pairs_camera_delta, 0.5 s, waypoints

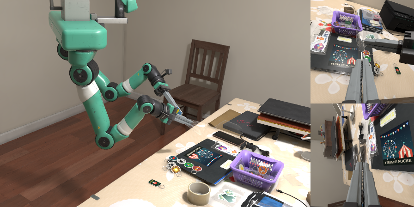R 151 85 1533, 79 33 51, -45 88 13, 2. L 94 14 1607, 51 75 -42, -55 -10 -83, 2. Base. Camera 831, 6 -93 -37

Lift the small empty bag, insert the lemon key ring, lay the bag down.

R: position x=-4 y=-7 z=+5 rotation rx=+4.2 ry=+2.9 rz=+1.9 grip=+3 | L: position x=+0 y=+0 z=+0 rotation rx=-0.1 ry=+0.0 rz=+0.0 grip=-2 | base forward=+0 left=+0 turn_left=+0.0
